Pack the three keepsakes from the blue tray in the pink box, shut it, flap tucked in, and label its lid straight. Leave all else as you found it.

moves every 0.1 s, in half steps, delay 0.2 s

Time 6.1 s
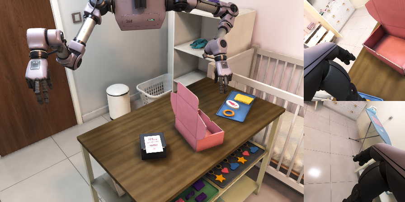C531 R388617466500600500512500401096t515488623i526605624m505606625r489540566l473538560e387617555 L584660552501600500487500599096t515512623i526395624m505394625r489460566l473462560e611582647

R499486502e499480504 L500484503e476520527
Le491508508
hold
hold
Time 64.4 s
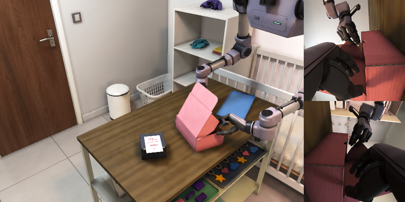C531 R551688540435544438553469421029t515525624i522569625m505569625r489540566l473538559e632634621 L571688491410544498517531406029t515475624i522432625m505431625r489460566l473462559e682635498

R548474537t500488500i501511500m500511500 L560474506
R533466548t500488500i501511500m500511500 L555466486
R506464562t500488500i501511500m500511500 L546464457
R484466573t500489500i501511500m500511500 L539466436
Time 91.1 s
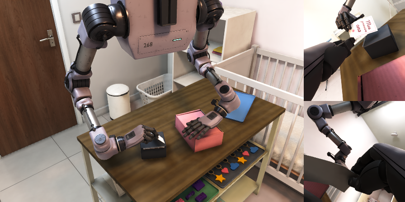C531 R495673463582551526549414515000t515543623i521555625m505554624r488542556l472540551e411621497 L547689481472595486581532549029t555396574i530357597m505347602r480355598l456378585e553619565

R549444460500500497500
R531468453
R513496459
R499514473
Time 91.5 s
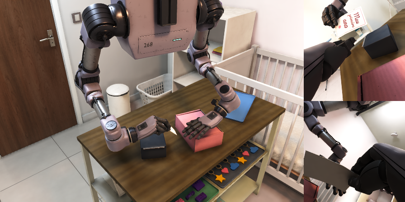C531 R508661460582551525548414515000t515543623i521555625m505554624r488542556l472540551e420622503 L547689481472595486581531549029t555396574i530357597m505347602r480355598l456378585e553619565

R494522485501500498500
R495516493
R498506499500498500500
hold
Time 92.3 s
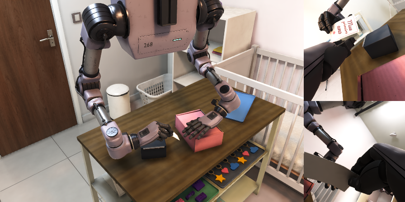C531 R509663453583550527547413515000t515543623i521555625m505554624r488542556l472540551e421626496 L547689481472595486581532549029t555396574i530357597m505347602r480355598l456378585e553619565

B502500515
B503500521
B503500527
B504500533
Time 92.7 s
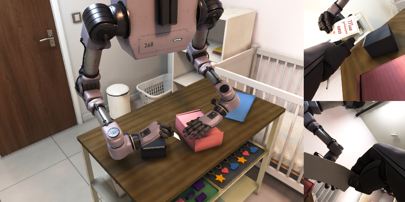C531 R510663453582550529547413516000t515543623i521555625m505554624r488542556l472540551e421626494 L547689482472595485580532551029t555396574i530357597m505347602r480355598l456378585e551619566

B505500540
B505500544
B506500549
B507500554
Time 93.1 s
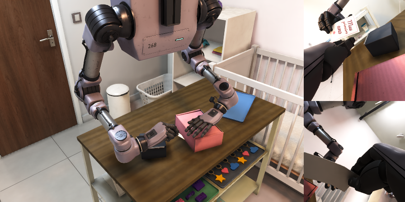C531 R515663453579550537545413521000t515543623i521555625m505554624r488542556l472540551e423626485 L549689486474595482574532559029t555396574i530357597m505347602r480355598l456378585e545619570

B507500560
B507500563
B508500566
B509500569
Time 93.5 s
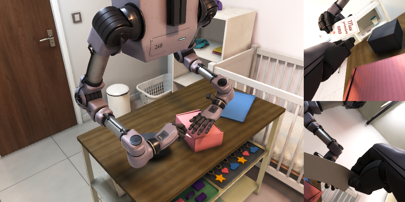C531 R523663455571550549541413528000t515543623i521555625m505554624r488542556l472540551e427626470 L552689492477595478563532571029t555396574i530357597m505347602r480355598l456378585e534619574

B509500574
B510500578
B510500579
B510501582
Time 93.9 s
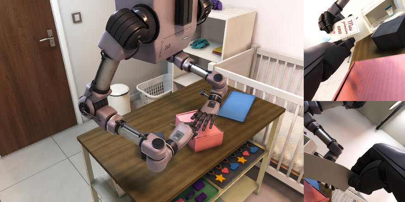C531 R534663458559550563534413536000t515543623i521555625m505554624r488542556l472540551e437626453 L553689501482595474547532583029t555396574i530357597m505347602r480355598l456378585e518619577

B510501582
B510500584
B510500585
B510500585
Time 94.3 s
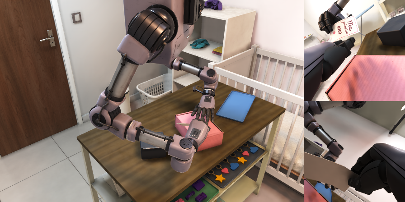C531 R544663465542550576524413544000t515543623i521555625m505554624r488542556l472540551e452626436 L553689511489595470525532591029t555396574i530357597m505347602r480355598l456378585e500619576

B510500585
B510500583
B510501581
B510501579
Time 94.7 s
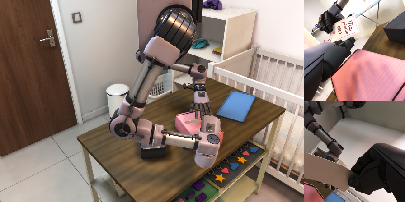C531 R553663475521550584512413548000t515543623i521555625m505554624r488542556l472540551e471626422 L550689522497595468501532595029t555396574i530357597m505347602r480355598l456378585e482619571

B510500577
B509500574
B508500572
B508500567
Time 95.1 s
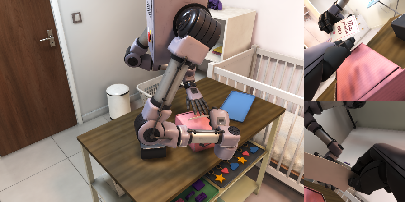C531 R559663486500550587500413550000t515543623i521555625m505554624r488542556l472540551e492626415 L545689530505595469478532592029t555396574i530357597m505347602r480355598l456378585e467619562

B508500564
B508500561
B507500556
B506500549
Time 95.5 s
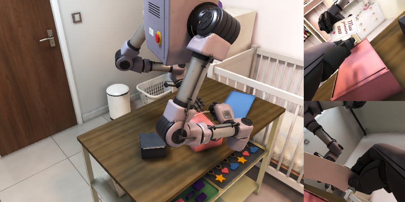C531 R562663496482550585490413549000t515543623i521555625m505554624r488542556l472540551e512626413 L538689536512595470459532585029t555396574i530357597m505347602r480355598l456378585e456619551

B505500546
Rt502507497m500496498r500501500 B505500540
B504500534
B503500528
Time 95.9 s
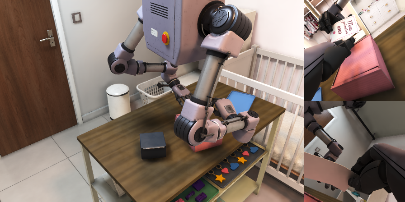C531 R563663504468550581482413546000t515543623i521555625m505554624r488542556l472540551e526626414 L533689540516595473446532578029t555396574i530357597m505347602r480355598l456378585e449619541

B503500522
B502500516
B501500510
hold
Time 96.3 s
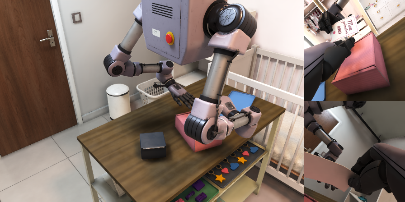C531 R563663508461550578478413545000t516543623i521554625m505553624r488543556l472540551e534626416 L529689542518595474439532573029t555396574i530357597m505347602r480355598l456378585e446619535

hold
hold
hold
R500520500
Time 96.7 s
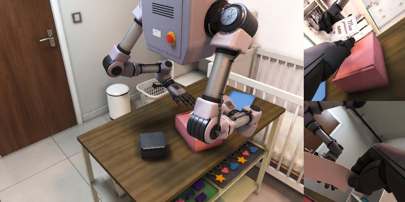C531 R563663509460550577477413544000t516543623i521554625m505553624r488543556l472540551e536626416 L529689542519595475438532572029t555396574i530357597m505347602r480355598l456378585e445619534

R500542500
R502562501
R500574500
R500564500
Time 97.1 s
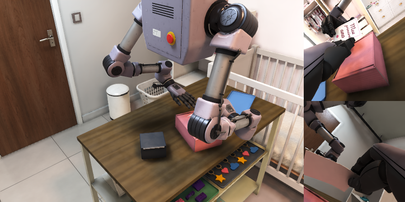C531 R563669509460550577477413544000t516543623i521554625m505553624r488543556l472540551e536627418 L529689542519595475438531572029t555396574i530357597m505347602r480355598l456378585e445619534

R500548500
R500538500
R500530500
R500522500
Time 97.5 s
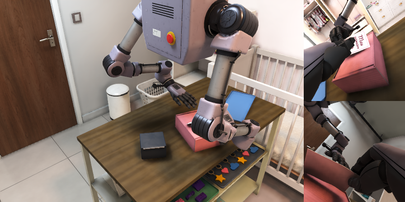C531 R563682509460549577477413544000t516543623i521554625m505553624r488543556l472540551e541630424 L529689542519595475438531572029t555396574i530357597m505347602r480355598l456378585e445619534

R500514500
R500508500
hold
hold
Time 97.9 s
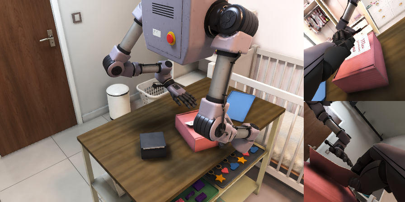C531 R563687509460550577477413544000t516543623i521554625m505553624r488543556l472540551e543632426 L529689542519595475438532572029t555396574i530357597m505347602r480355598l456378585e445619534

Rt501507498
L501502498
L504506495
L510514490
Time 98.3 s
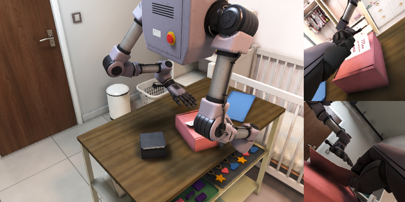C531 R563687509460550577477413544000t516543623i521554625m505553624r488543556l472540551e543632426 L529689542519595475438532572029t555396574i530357597m505347602r480355598l456378585e445619534

L517526483
L523534475502500501500
L526538472
L523538475
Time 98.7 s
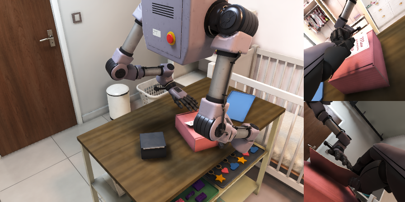C531 R563687510460550577477413544000t516543623i521554625m505553624r488543556l472540551e543632426 L531694539519595475438531572029t555396574i530357597m505347602r480355598l456378585e450621530

L517534483502500501500
L510530488
L504524495
L500520500
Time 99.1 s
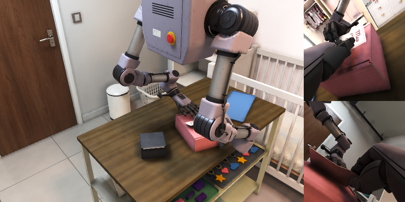C531 R563687510460550577477413544000t516543623i521554625m505553624r488543556l472540551e543632426 L536702534518595475437530572029t555396574i530357597m505347602r480355598l456378585e459626521

L499516502
L500512500m500502503
L499508502
Lm500504505
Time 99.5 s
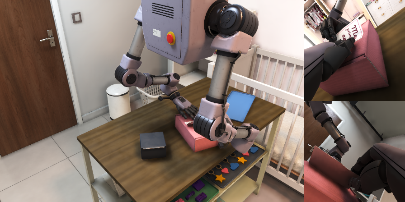C531 R563687510460550577477413544000t516543623i521554625m505553624r488543556l472540551e543632426 L536705534519595475438531572032t555396574i530355595m505344598r480355597l456378585e462627521

Li500503503m500505506
Li500503504
Lr500502502
L499496502i500504504m500505506
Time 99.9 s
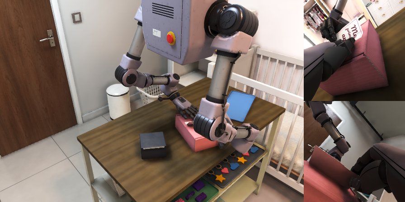C531 R563687510460550577477413544000t516543624i521554625m505553624r488543556l472540551e543632426 L536706534519595474438532572032t555396574i531355595m505344598r480354596l456378585e462627522

L499488502i500503504m500506507
L491484508i500503503m500506506
L482482519i500502502m500505506
L473490527i500500499m500503503r500499499
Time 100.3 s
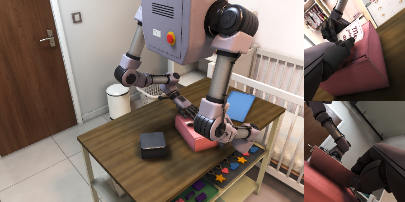C531 R563687509460550577477413544000t516543623i521554625m505553624r488543556l472540551e543632426 L536704534519595475438531572029t555396574i530357598m505347602r480356598l456378585e461627522

L472502528i500498498m500498498
L482516519i500498498m500497496
L494522508m500496496
R500496500 L500518500
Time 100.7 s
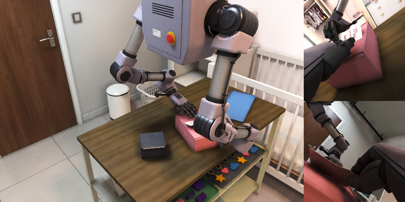C531 R563687510460550577477413544000t516543623i521554625m505553624r488543556l472540551e543632426 L531703540518595476437530572028t555396574i530357598m505349605r480355597l456378585e455625528

R499492502 L500512500
R499492502 L500508500r500501501
R499490502 Lm500503503r500502502
R496490502 Lr500502503
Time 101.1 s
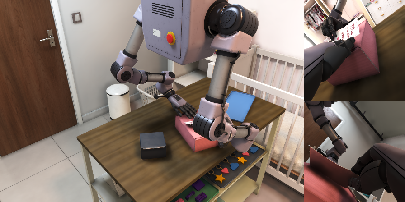C531 R562686510460550577477413544000t516543623i521554625m505553624r488543556l472540551e542631426 L530706540519595475438532572032t555396574i531355595m505344599r480354596l456378585e455625530

R496490502t500507497 Li500503503m500504504r500502503
R497488503 Li500503504r500503503
R500488503 Li500503504r500501502
R499490502 Li500504504r500502502
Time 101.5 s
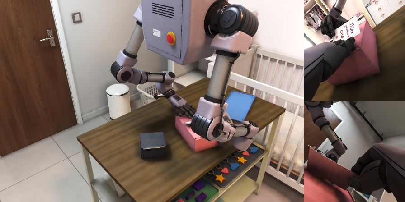C531 R562684510460550577477413544000t515543623i521554625m505553624r488543556l472540551e541631425 L531706540519595474438532572031t555396574i530355595m505345599r480354596l456378585e455625530

R497492503 Lr500503503
R497492503 Lm500504505
R499494502 Li500504504r500503503
Lm500504505
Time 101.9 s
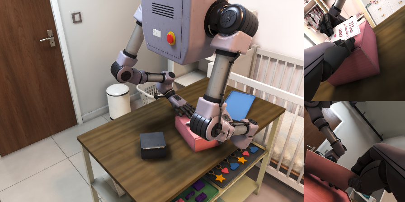C531 R561681511460550577477413544000t515543623i521554625m505553624r488543556l472540551e539630425 L531706540519595474438532572031t555396574i530356596m505345600r480355597l456378585e455625530

Li500503504m500505506r500503504
Lm500505506
hold
R500498500 Li499504505m500506507
R500494500
R500490500
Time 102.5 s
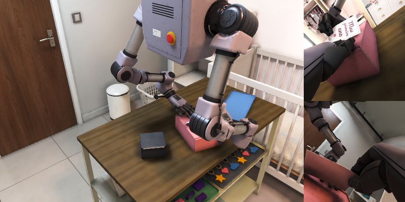C531 R561681511460550577477413544000t515543623i521554625m505553624r488543556l472540551e539630425 L531705540520595474438533572030t555396574i530356596m505345601r480355597l456378585e455625530

R503488503500498500500 L497502500
R505488504500494500500 L499498502
R509492508500488500500 L497488503r500502502
R512500510500484500500 L497478503
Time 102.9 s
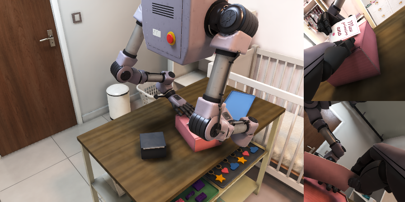C531 R562679511459550576477413544000t515543623i521554625m505553624r488543556l472540551e538630424 L531705540520595474438532571029t555396574i530357598m505346602r480356598l456378585e455625531

R510510510500488500500 L497480503i500501500m500504504r500499499
R506520505500492500500 L500488500i500498497m500498498r500498498
R503528500 L498494499i500497496m500496495r500498498
R500530500 L501498498
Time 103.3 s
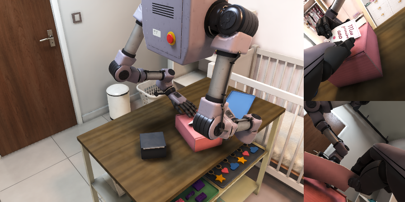C531 R563680513452550572473413542000t515543623i521554625m505553624r488543556l472540551e543632429 L530701541518595476437530572025t555396574i530360601m505352607r480357599l456378585e453624530

R500526500 L507500495
R500522500 L515502489m500499499
R500512500 L525506482
R500506500 L531510479
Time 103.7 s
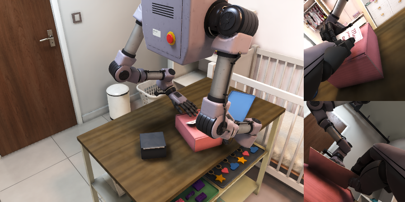C531 R563686513451550572472413541000t515543623i521554625m505553624r488543556l472540551e546634432 L531701540518595476437530572029t555396574i530357597m505347602r480355598l456378585e454624529

L523516485
L509520495
L500518500
L499514502
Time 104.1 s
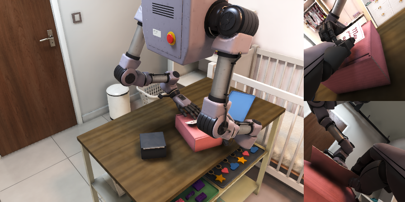C531 R564687513451550572472413541000t515543623i521554625m505553624r488543556l472540551e547634433 L536704536518595475437530572029t555396574i530357597m505346602r480355598l456378585e460626523

L499510502i500500501
Li500501502m500504504r500501500
Lm500505505r500501501
Lr500501501
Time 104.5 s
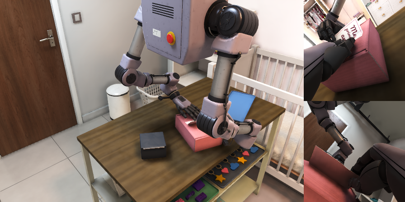C531 R563687513451550572472413541000t515542623i521554625m505553624r488543556l472540551e547634433 L536706537519595475438532572032t555396574i531355595m505344598r480354596l456378585e461627524

Rt500506498i500496499m500498499 Lm500505507r500501502
Rt500502500i500499500m500499500 Li500502503m500506508r500502502
Rt500499500i500501500m500501500
Li500503504m500506507
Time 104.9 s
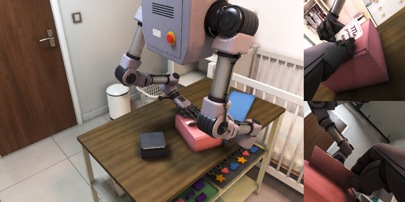C531 R563687513451550572472413541000t515542623i521554625m505553624r488543556l472540551e547634433 L536706537519595475438532572032t555396574i531355595m505344598r480354596l456378585e461627525

Ri500501500m500501500 Li499505505
Rt500500499i500502500m500502500 Li499505505r500502502
Rt500498500i500504500m500504500 Lm500506507
Rt500494500i500505500m500505500r500499503l500499502 Li500503502m500506507r500502502
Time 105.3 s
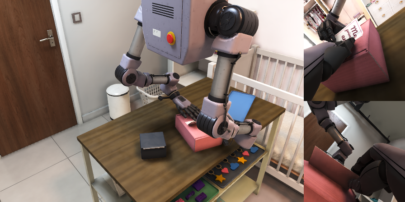C531 R564687513451550572472413541000t515540624i521555625m505554624r488543556l472540551e547634433 L537705536519595474438532572031t555396574i530356596m505345600r480355597l456378585e461627525

Rt500492500m500505501r500499505l500499504 Lm500507507r500502503
Rt500492500i500503500r500499505l500499504 Lm500506507r500502503
Rt500493501m500502501r500499505l500499505 Li500501502m500507507
R500500500r500499505l500499504 Li500501502m500507508r500502502
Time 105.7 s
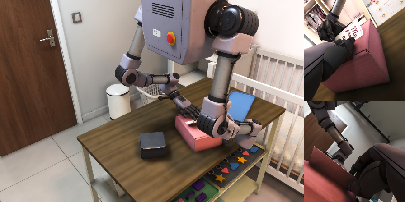C531 R564687513451550572472413541011t515534623i522560625m505559624r488542560l473539554e547634433 L537705536519595474438532572030t555396574i530357596m505345601r480355597l456378585e461627525

R501500498r500498504l500499504
R501500496m500501500 Li499504504m500508508
Rt500501500 Li499504505m500507507
R501498498t500502500 Lm500508508
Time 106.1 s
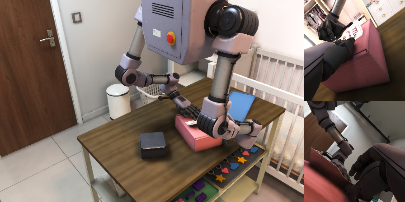C531 R564687513451550572472413541018t515528624i522561625m505561625r489540565l473538559e547634433 L537705536520595474438532572031t555396574i530356595m505346601r480355598l456378585e461627525

R503498497t500503500 Li499504505
Rt500503500 Li500504504
R502500494
Rt499503499 Lm500508508
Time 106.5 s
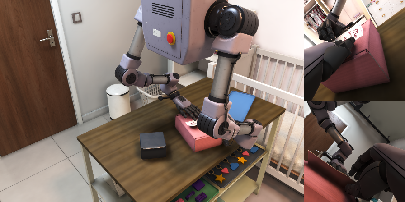C531 R564687512451550572472413541017t515529625i522561625m505561625r489540566l473538560e547634432 L537705536520595474438532572030t555396574i530357597m505346601r480356598l456378585e461627525

Rt499503499 Lr500501501
R503498497t499504499 Lm500508509
Lm500508509
hold
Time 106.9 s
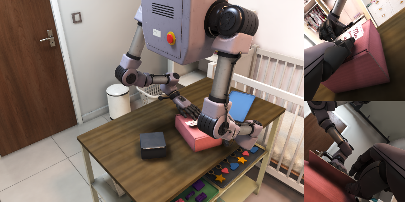C531 R564687512451550572472413541015t515531625i522561625m505561625r489540566l473538560e547634432 L537705536520595474438532572030t555396574i530357597m505346601r480356598l456378585e461627525

Rt501500500 Lm500509509
Rt500499500 Lm500508508
R502500494 Li499503504
R506500487t500499500 Lm500509509
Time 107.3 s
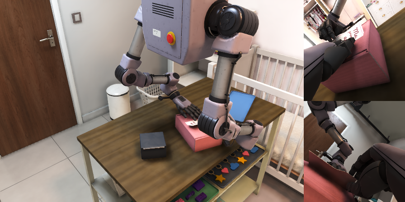C531 R564687511451550572472413541013t515533624i522561625m505561625r489540566l473538560e548634431 L537705536520595474438533571029t555396574i530357597m505346602r480356598l456378585e461627525

R509498479
R512496473
R515492469 Lr500500501
R520486467
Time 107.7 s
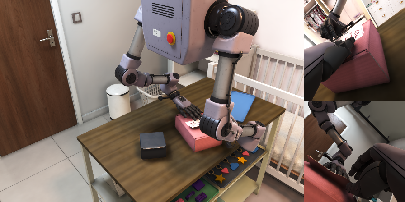C531 R566686508451550572472413541014t515532624i522561625m505561625r489540566l473538560e549633429 L537705536520595474438533571030t555396574i530357597m505346602r480356598l456378585e461627525

R525472463
R527462460
R524464465 Li500503503
R516474477
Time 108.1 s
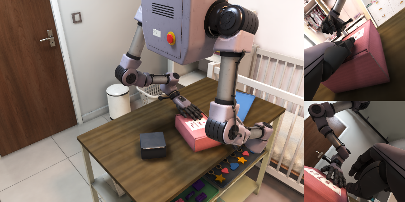C531 R571682500452550572472414542014t515532624i522561625m505561625r489540566l473538560e552631421 L537705536520594474438533571030t555396574i530357597m505346602r480355598l456378585e461627525

R508486491 Lr500500499
R501496498
hold
hold
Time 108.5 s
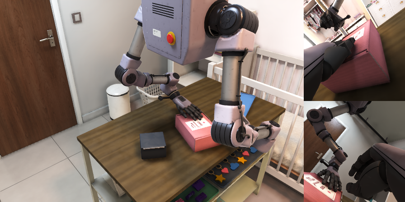C531 R574677495451550572472413542014t515532624i522561625m505561625r489540566l473538560e555629413 L537705536520594474438533571029t555396574i530357597m505347602r480356599l456378585e461627525

R500494497t500498500i500503500m500502500 L496496502r500499498
R502488491t500494500i501506500m500506500 L497486497
R504478483t500491500i501509500m500509500 L505484478i500501501r500498496
R508470475t500489500i501511500m500511500 L515488460i500498498m500505505
R511464468t500488500i501511500m500511500 L513506462m500504504
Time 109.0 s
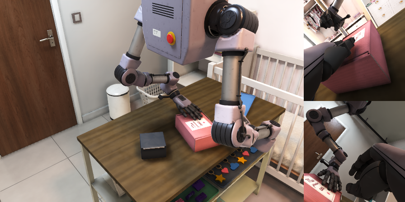C531 R574675495451550572472413541018t515530624i522564625m505564625r489540566l473538560e555628411 L537704536519595475438532572027t555396574i530359600m505350605r480357601l456378585e461627524

R512460466t500488500i501511500m500511500 L508522478i500498498m500503503
R507462472t500489500i501510500m500511500 L502524494m500502502
R508468475 L500522497m500502502
R508476478 L501506496m500502502r500499498
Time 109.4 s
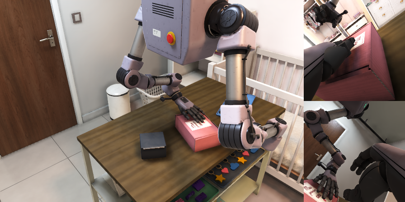C531 R576668488452550572472414542046t515517624i523577625m505577625r489540566l473538560e559622401 L539704530519595475438532571027t555396574i530357598m505350606r480357600l456378585e464626516

R506484487 L495490496r500499498
R501492493 L470484499
L442484504m500501501
L438496509m500498498
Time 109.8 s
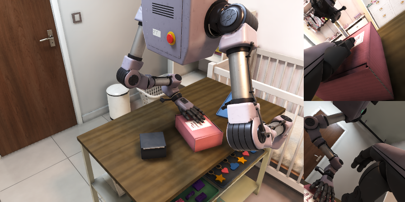C531 R578662484452550572472414542059t515510624i524584625m505584625r489540566l473538560e562617394 L539704529520595474438532571028t555396574i530357597m505349604r480358601l456378585e464626516

L455512507m500497496
L477520502m500497497
L493522499
L497512500
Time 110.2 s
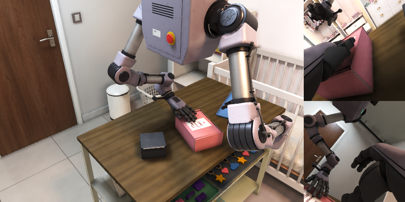C531 R577662484451550572472413541060t515510624i524584625m505585625r489540566l473538560e562617394 L527703531518595476437530572029t555396574i530357597m505348604r480358601l456378585e454622519

L498498496i500501501r500500499
R501500498 L502486488m500502502r500500499
L508480481i500501501
L512492476m500501501r500500499
